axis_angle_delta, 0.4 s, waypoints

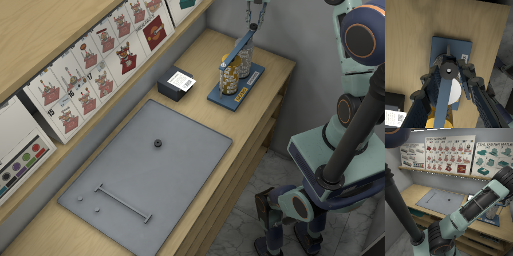R 650 20 254, -1 -1 -100, -50 -86 1, 31. Base. Camera -438 731 1252, 55 -22 -81, -37 -93 0

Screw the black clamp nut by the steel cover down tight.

position: 0.0 0.0 0.1; rotation: -0.01 -0.03 -1.00 8.7; gripper: 2.5
base: 0.0 0.0 0.0
